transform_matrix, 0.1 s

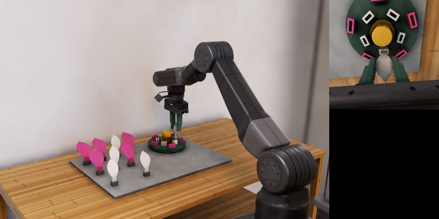R 753 -50 893, 1 -3 -100, 99 15 0, 31. Base. Camera -652 755 1430, 85 -45 -27, -47 -88 1
matrix: -0.147 0.989 0.009 0.753 0.989 0.147 -0.030 -0.050 -0.031 0.004 -1.000 0.893; gripper: 0.031
base: 0.000 0.000 0.000

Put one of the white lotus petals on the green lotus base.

matrix: -0.147 0.989 0.008 0.753 0.989 0.147 -0.029 -0.049 -0.030 0.003 -1.000 0.888; gripper: 0.047
